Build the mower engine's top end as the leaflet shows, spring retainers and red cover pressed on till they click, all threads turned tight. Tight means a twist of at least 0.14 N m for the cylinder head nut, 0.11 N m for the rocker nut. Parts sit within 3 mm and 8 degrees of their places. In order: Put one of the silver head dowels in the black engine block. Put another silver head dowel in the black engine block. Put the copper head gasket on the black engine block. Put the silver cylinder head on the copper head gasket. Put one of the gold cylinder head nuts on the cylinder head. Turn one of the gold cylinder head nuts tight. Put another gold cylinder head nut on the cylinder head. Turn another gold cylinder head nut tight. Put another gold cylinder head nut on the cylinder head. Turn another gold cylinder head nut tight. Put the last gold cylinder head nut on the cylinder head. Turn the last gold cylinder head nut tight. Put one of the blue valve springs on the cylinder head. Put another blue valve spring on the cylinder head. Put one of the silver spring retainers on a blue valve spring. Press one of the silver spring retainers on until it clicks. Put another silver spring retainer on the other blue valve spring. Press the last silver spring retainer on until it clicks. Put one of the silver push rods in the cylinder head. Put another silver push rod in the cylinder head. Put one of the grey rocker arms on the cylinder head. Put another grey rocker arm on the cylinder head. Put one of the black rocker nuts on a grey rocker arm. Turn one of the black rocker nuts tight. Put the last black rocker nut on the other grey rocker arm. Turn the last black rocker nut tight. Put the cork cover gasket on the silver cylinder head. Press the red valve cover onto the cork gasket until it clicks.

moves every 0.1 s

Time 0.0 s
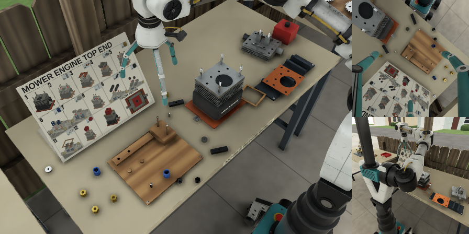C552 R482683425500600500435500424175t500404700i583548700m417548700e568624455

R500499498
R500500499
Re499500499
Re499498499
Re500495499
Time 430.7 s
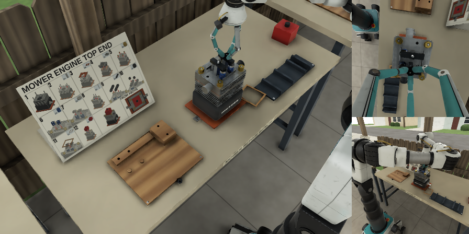C552 R542699469500600500472500596011t500488699i511505699m490506699e633639463

hold
hold
R500498498500502500500i485494494m512490494
hold
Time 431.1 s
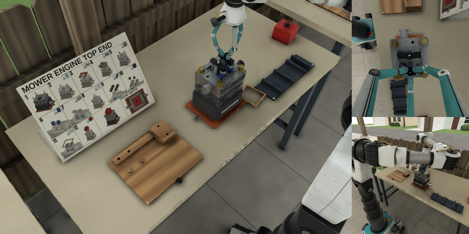C552 R542699469500600500484500599011t500488699i511505699m490506699e633639463

hold
hold
R500498498501509500500t500511496i482493493m515489493
R500498498501517500500t500517494i474488489m523484489
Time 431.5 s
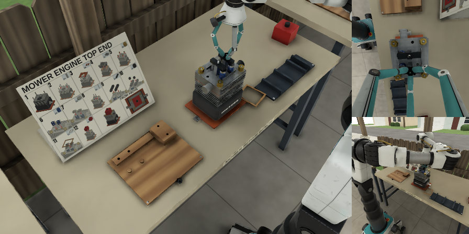C552 R542699469500600500486500599011t500488699i511506699m490506699e633639463

R500498498500525500500t500518493i473488488m524484488
R500498498500528500500
R500498498500529500500m524483488
R500498498500529500500
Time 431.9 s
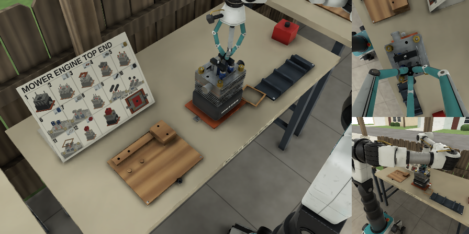C552 R542699469500600500513500599010t500488698i510505699m491506699e633639463

R500498498500529500500e502496500
R500498498500529500500
R500498498501529500500
R499498499501530501500t500517494i472490488m522482488
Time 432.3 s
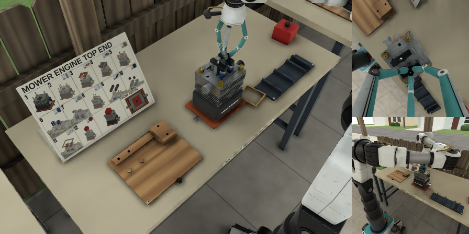C552 R543699469501600500543500590010t500488698i511504699m492507699e633639464

R499498499500530501500
R499498499500528500500i471491488m521480488
R499498499500521500500
Ri470492487m520479488
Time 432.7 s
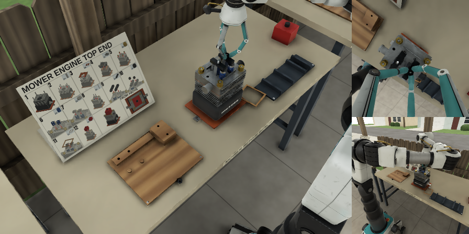C552 R543699469500600500567500574010t500488698i512504699m492507699e633639464

hold
Ri469493487m520478488
hold
Rt501517494i469494487m519477488
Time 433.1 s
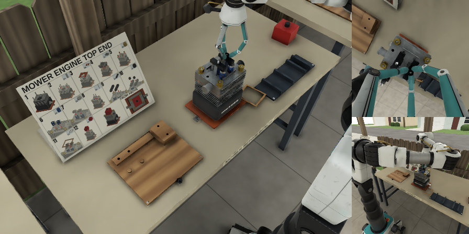C552 R542699469500600500571500571010t500488698i511504699m492508699e633639463

Rt500513495i478493491m516485491
Rt500504499i492498498m505494498
Rt500499500i501500500m499500500
Rt500499500i501501500m499500500
Rt500498500i501501500m498500500
Rt500498500i502502500m499500500
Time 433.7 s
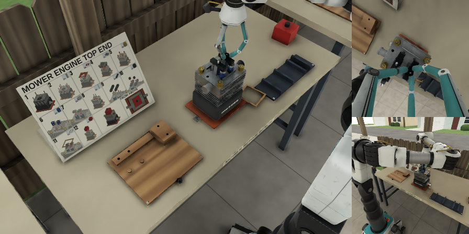C552 R542699469500600500571500570015t500486699i513504699m490509699e633639464

Rt500494500i505504500m494502500
Rt500493500i505505500m492502500
Rt500496501
Ri501503500
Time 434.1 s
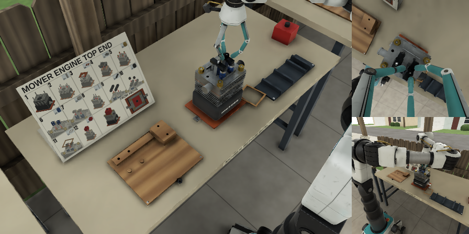C552 R542699469500600500571500570029t500479699i518509699m482511699e633639464

Rm499500500
Rt500499500
Rt500499500m500499500
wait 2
R499485496501498500500
R497474490502495501500t500503500i498499500m502499500
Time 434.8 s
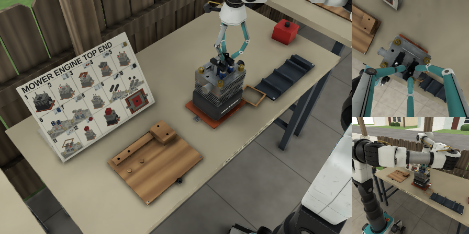C552 R542698469500600500571500571030t500478700i518511699m481511699e633639464

R490471472505483501500t500503499i497498499m504498499
R484480453508471501500t500510497i489493496m512493496
R477498438511462501500t500501500i500499500m501500500
R474515431512457501500t500506499i493496498m507496498
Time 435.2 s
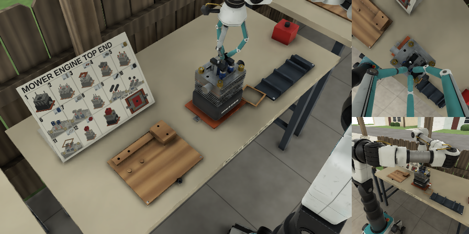C552 R538691459498600507552495585013t500486698i511506697m490506697e628637464

R474530430513457499500t500497502i504503503m495503503e466516502
R475538431513457498500e462521501
R475542431514458497500m495502502e454524499
R476543431514459496500e447526496
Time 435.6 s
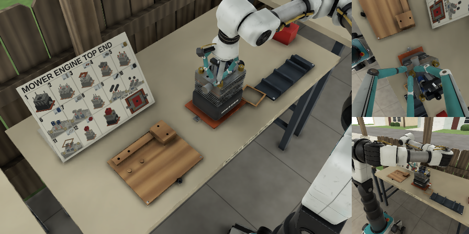C552 R530702439493598520508481598021t500483700i515509700m485509700e615643465

R476544431514459495500
R476544432515459494500e433526486
R476544432515460492500e425515482
R475544432516460491500e419508476
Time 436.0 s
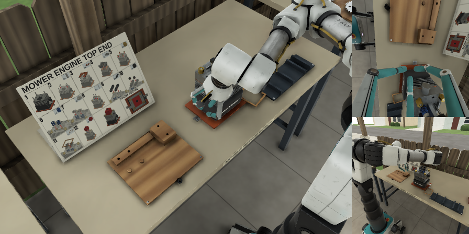C552 R522716419489594531465467588022t500483700i515509700m485508700e594651461

R475544433517461490500e412497469
R476545433517461489500e412500460
R476544433517462488500e408493449
R477545434518463486500e410495439
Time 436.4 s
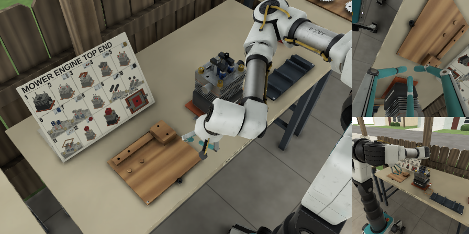C552 R514730399484589542429460558022t500483700i515509700m485508700e565651449

R476544435518463485500e416500429
R477544436518465485500e427509423
R479539442517468486500
R482533450514474488500
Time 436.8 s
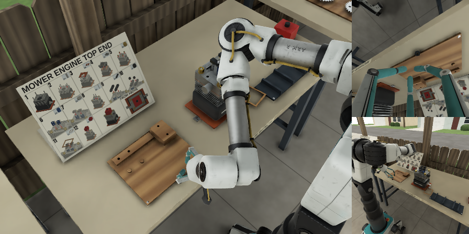C552 R506743380480583553408465519022t500483700i515509700m485508700e540653425

R488521466509482491500
R494511481
hold
hold
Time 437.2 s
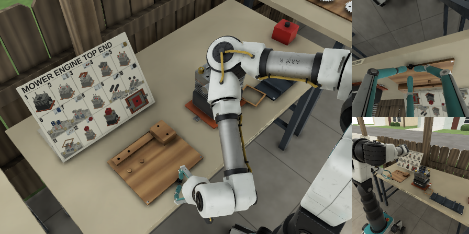C552 R503748372478580556404472502022t500483700i515509700m485508700e533655414

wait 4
R500500499
hold
hold
R498509507500499501500t500498500i502501500m499501500
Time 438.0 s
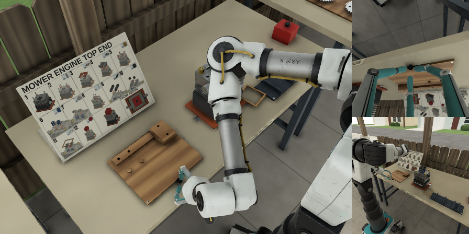C552 R503749372478580556404472502022t500483700i515509700m485508700e534655415

R495518514500497502500
R494524518t500498500
R494522517m499501500
R496515511
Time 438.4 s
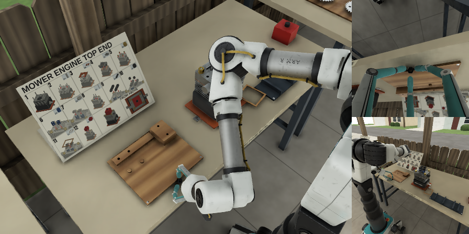C552 R502755377475580555405470500026t500481700i517510700m484509700e535657417

hold
hold
hold
hold
Rt500505500i496497500m505497500
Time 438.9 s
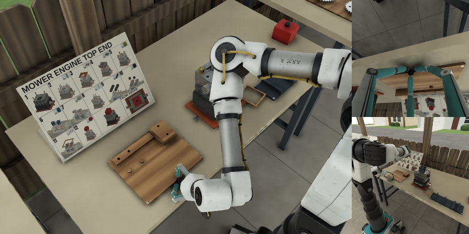C552 R501757378475580555405470500025t500481699i516510700m483510700e536657418

hold
Rt500505500i496497500m505497500
Rt500501500i498499499m502499499
Rt500505498i493496497m507496497
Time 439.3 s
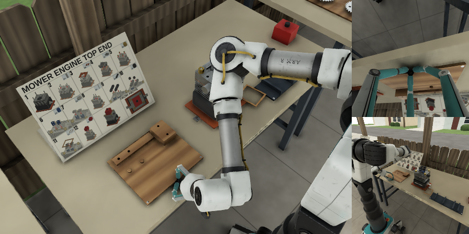C552 R501757378475580555405470500015t500486699i512507700m488507700e536658418

hold
R500494499i493496498m507496498
R500483498t500505499i492495498m508495498e498486504
R500479499t500506498i491495497m509495497e499485506
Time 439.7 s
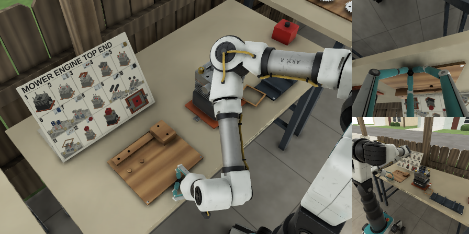C552 R501756378475580555405470500012t500488699i511506699m489506699e536657418

R499483499500500500500e499488504
R500491499t500507498m510495496
R500496499i490495496
Ri490494496
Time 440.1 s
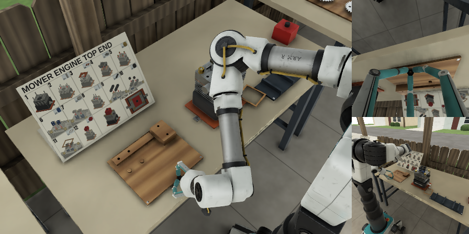C552 R501752378475580555405470500012t500488699i511506699m489506699e536654419

Rt500507498m510494496
Rm511494496
R503494505501494496500i489494496
R507485517502483488500t500508497m511494495
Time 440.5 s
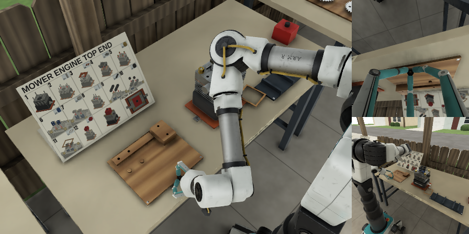C552 R501751378475580555404471499012t500488699i511506699m489506699e536653419

R512474532503471479500
R517466543503461473500i488494495m512494495e524430544
R520462549503455470500t500509497i487493495m513493495
R521459551503451469500e546429552
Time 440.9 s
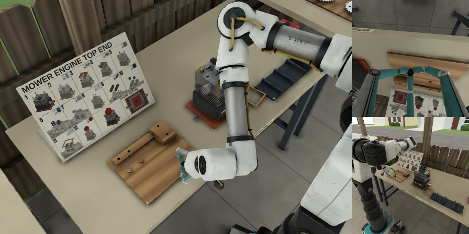C552 R505743390476584549407495464011t500488698i511506699m490506699e541636431

R521458551503449470500
R521458552503448471500e577466560
R521458552503447472500e586480558
R521459553502447474500e590483550
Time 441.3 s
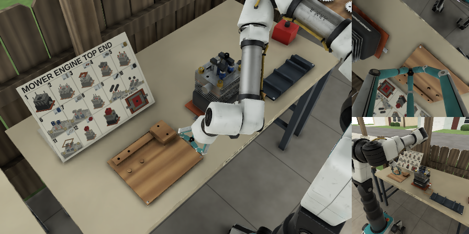C552 R512731405480590539442521421011t500488698i511506699m490506699e562621448

R521459554502445475500
R520457553501444477500
R520458551501444478500
R520458551500443480500
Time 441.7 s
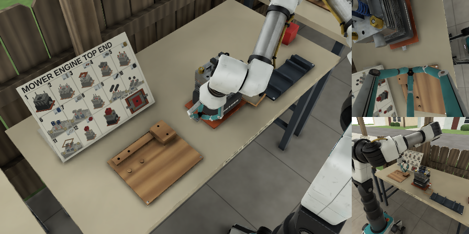C552 R519719422484594529502530405011t500488698i511506699m490506699e588609458

R520458551500443481500
R520458552499442483500
R520458551499442485500e568486500
R519459550498443486500e564508504
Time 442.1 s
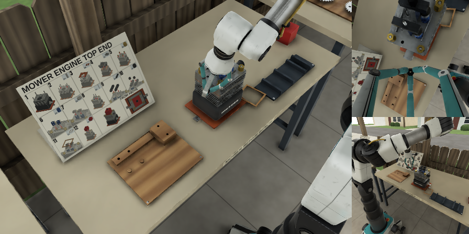C552 R525706438487597519561523424011t500488698i511506699m490506699e610599459

R520460550498443487500e557516504
R520460551497442488500e548516502
R520467549497445490500e537509499
R517481542497451493500
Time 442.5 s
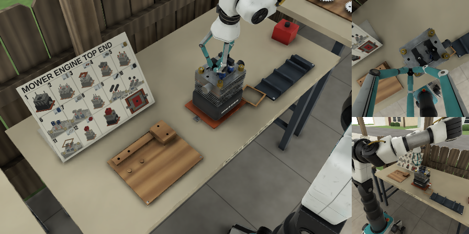C552 R531695454491599509595511473011t500488698i511506699m490506699e626603460

R513495530497463495500
R507501518498477497500
R503501508
R501499502501496499500t500508498
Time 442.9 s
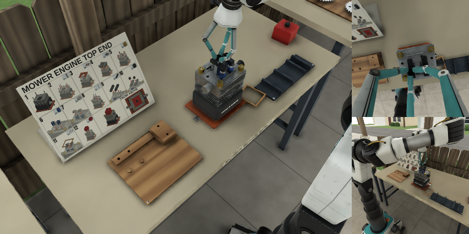C552 R534694462493600504600507504011t500488698i511506699m490506699e630605460

hold
hold
R500499498
R500500498500500500500i486492494
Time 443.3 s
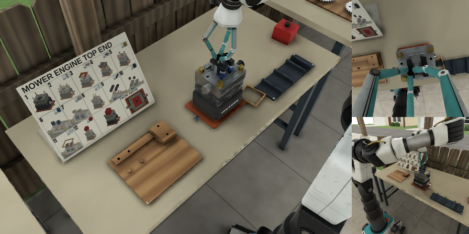C552 R535694462493600504600507505011t500488699i511506699m490506699e630605460

R500501498
R501503498e502509502
R501504499e503513503
R501505499e503513503
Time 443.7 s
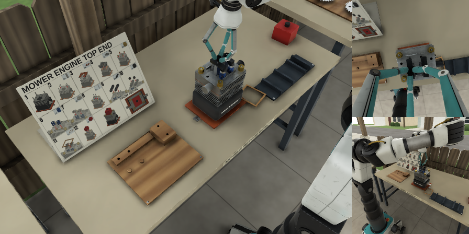C552 R535695462493600504600506505011t500488699i510506699m490506699e630606461

R500503499500500500500e502509502
Re501505501
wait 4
R500498498
hold
hold
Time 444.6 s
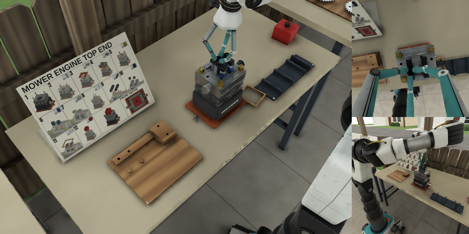C552 R535696462493600504600506505011t500488699i510506699m490506699e630608461

hold
R500502498
R500505498499503500500
R500505498498519499500
R499503499496538497500
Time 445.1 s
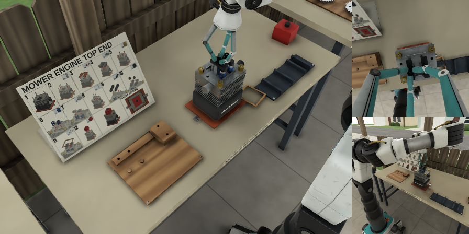C552 R535697462494600503600506501011t500488699i510506699m490506699e630609461

R498500499495554496500e487496501
R498499499495562496500
R499499499497568497500e491492499
R500499498498572498500
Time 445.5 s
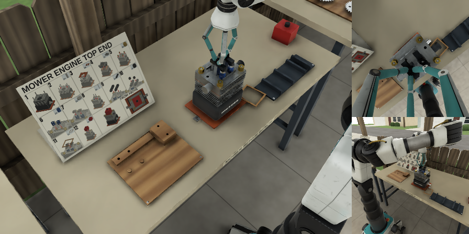C552 R535698462499600500582501443011t500488699i511505699m490506699e625607461

R500499498499576499500e497493498
R500499498500578500500
R500499498500579500500t500509497i486494495m512492495e499493498
R500499498500579500500
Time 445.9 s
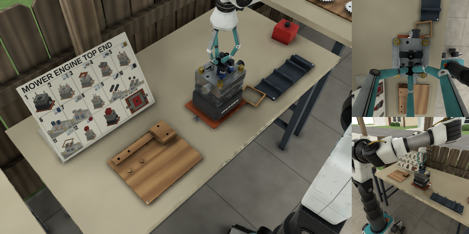C552 R535698462500600500515500401011t500488699i511505699m490506699e624605461

R500499498500579500500e502504501
R500499498500579500500
R500499498500579500500
R500499498500579500500e502500500
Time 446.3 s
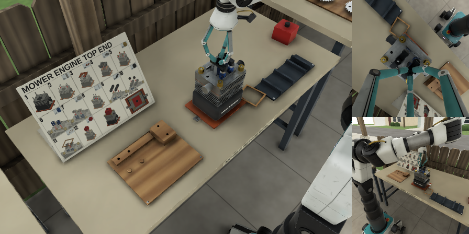C552 R535698462500600500436500423011t500488699i510506699m490506699e624605461

R500499498500579500500
R500499498500579500500e501496499
R500499498500579500500e503503501
R500499498500579501500
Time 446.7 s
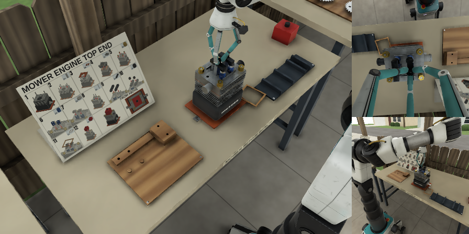C552 R535698462500600500400500497011t500488699i510506699m489506699e624604461

R500499498500579501500
R500499498500579501500
R500499498500579500500e501498499
R500499498500579500500
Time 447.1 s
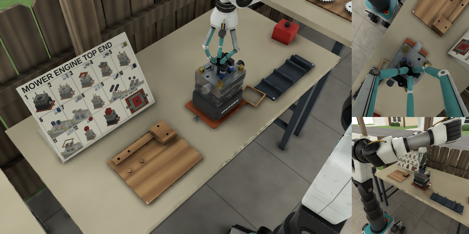C552 R535698462500600500431500572011t500488699i510506699m489506699e624605461

R500499498500579500500
R500499498500579500500e503507502
R500499498500579500500
R500499498500579500500
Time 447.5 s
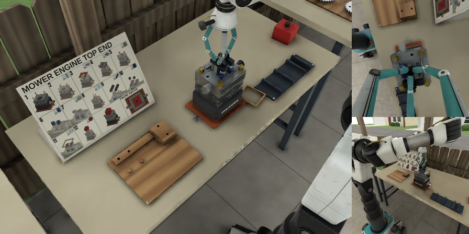C552 R535698462500600500508500600011t500488699i510506699m489506699e624605461

R500499498500579500500e502500500
R500499498500575500500t500506498i490495496m510493496
R500499498500556500500t500502500i496498499m503498499
Rt500499500i500501500m499500500
